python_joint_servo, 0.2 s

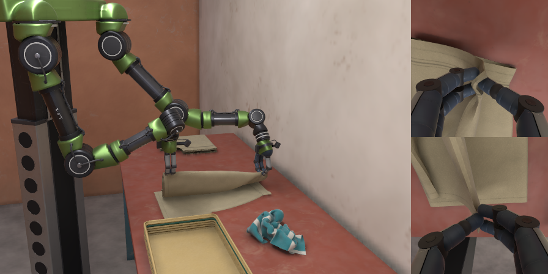R joints -32 9 108 48 -111 107, 384 75 955, -4 6 -100, 59 -81 -7, 0, tips 0 -3 142, 12 6 145, -12 7 144. L joints 19 36 56 32 -74 112, 689 380 880, -2 7 -100, 72 -69 -7, 0, tips 0 6 142, 12 -9 145, -12 -8 145. Torso joints 678. Base. Camera 1051 -1324 1539, -33 90 -28, 94 35 0
right.servo_j([-0.567, 0.151, 1.882, 0.840, -1.934, 1.863])
right.gripper.move(0.000)
right.move_thumb(0.000, -0.003, 0.142)
right.move_index(0.012, 0.006, 0.145)
right.move_middle(-0.012, 0.007, 0.144)
left.servo_j([0.329, 0.622, 0.978, 0.562, -1.296, 1.958])
left.gripper.move(0.000)
left.move_thumb(0.000, 0.006, 0.142)
left.move_index(0.012, -0.009, 0.145)
left.move_middle(-0.012, -0.008, 0.145)
torso.move(0.678)
base.move(0.000, 0.000, 0.000)

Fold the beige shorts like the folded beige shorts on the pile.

right.servo_j([-0.461, 0.127, 1.816, 0.899, -1.938, 1.736])
right.move_thumb(0.000, 0.010, 0.134)
right.move_index(0.012, -0.006, 0.138)
right.move_middle(-0.012, -0.006, 0.139)
left.servo_j([0.286, 0.628, 0.955, 0.478, -1.260, 1.976])
left.move_thumb(0.000, -0.008, 0.135)
left.move_index(0.012, 0.004, 0.139)
left.move_middle(-0.012, 0.005, 0.139)
